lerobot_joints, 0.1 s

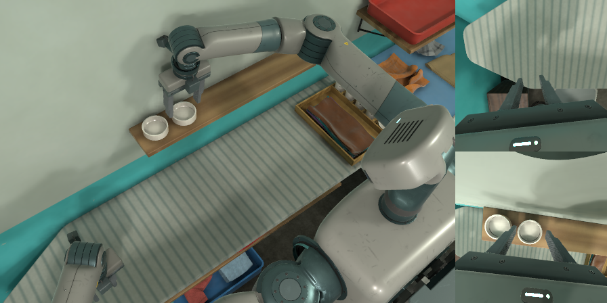R joints 94 6 -81 79 82 -97 74, 672 61 329, 17 -1 -98, -3 -100 1, 80. L joints 97 87 -115 124 -105 70 -133, 428 492 132, 11 1 -99, 11 -99 0, 45. Torso joints 760. Base. Camera -56 485 1312, 44 -36 -82, -61 -79 2
{"right_j1.pos": 93.9, "right_j2.pos": 5.5, "right_j3.pos": -81.4, "right_j4.pos": 78.7, "right_j5.pos": 82.2, "right_j6.pos": -97.0, "right_j7.pos": 73.9, "right_grip.pos": 63, "left_j1.pos": 96.7, "left_j2.pos": 86.5, "left_j3.pos": -115.4, "left_j4.pos": 124.3, "left_j5.pos": -105.2, "left_j6.pos": 70.0, "left_j7.pos": -133.1, "left_grip.pos": 35, "t1.pos": 760.0, "forward.pos": 0.0, "left.pos": 0.0, "turn_left.pos": 0.0}

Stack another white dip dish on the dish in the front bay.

{"right_j1.pos": 93.5, "right_j2.pos": 5.6, "right_j3.pos": -81.7, "right_j4.pos": 79.1, "right_j5.pos": 81.8, "right_j6.pos": -96.7, "right_j7.pos": 74.1, "right_grip.pos": 63, "left_j1.pos": 96.7, "left_j2.pos": 86.5, "left_j3.pos": -115.4, "left_j4.pos": 124.3, "left_j5.pos": -105.2, "left_j6.pos": 70.0, "left_j7.pos": -133.1, "left_grip.pos": 35, "t1.pos": 760.0, "forward.pos": 0.0, "left.pos": 0.1, "turn_left.pos": 0.0}
